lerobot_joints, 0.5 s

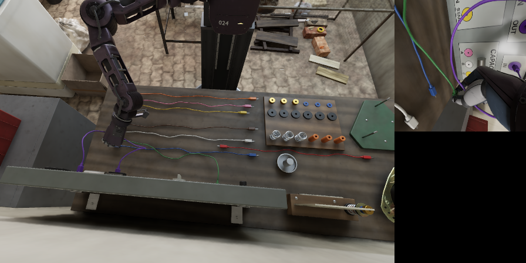R joints 94 59 -121 92 31 -60 44, 560 -423 80, 1 -68 -73, 100 7 -5, 1, tips 12 28 105, 15 47 107, 5 37 55, -9 35 49, -18 34 44. Torso joints 688. Base. Camera 750 -63 739, -36 -6 -93, -9 100 -3
{"j1.pos": 93.9, "j2.pos": 59.1, "j3.pos": -120.9, "j4.pos": 91.7, "j5.pos": 30.8, "j6.pos": -59.5, "j7.pos": 43.8, "grip.pos": 1, "thumb_x.pos": 12.0, "thumb_y.pos": 28.4, "thumb_z.pos": 105.1, "index_x.pos": 14.7, "index_y.pos": 47.2, "index_z.pos": 106.6, "middle_x.pos": 5.0, "middle_y.pos": 36.8, "middle_z.pos": 55.3, "ring_x.pos": -8.6, "ring_y.pos": 35.4, "ring_z.pos": 49.0, "little_x.pos": -18.3, "little_y.pos": 34.2, "little_z.pos": 44.1, "t1.pos": 687.6, "forward.pos": 0.0, "left.pos": 0.0, "turn_left.pos": 0.0}

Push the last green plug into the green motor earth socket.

{"j1.pos": 103.0, "j2.pos": 54.9, "j3.pos": -121.7, "j4.pos": 103.8, "j5.pos": 47.6, "j6.pos": -61.4, "j7.pos": 20.4, "grip.pos": 0, "thumb_x.pos": 14.6, "thumb_y.pos": 53.3, "thumb_z.pos": 94.7, "index_x.pos": 17.7, "index_y.pos": 21.4, "index_z.pos": 93.5, "middle_x.pos": 5.0, "middle_y.pos": 37.7, "middle_z.pos": 52.6, "ring_x.pos": -8.6, "ring_y.pos": 36.4, "ring_z.pos": 47.0, "little_x.pos": -18.2, "little_y.pos": 35.3, "little_z.pos": 42.8, "t1.pos": 686.4, "forward.pos": 0.1, "left.pos": 0.1, "turn_left.pos": 0.0}
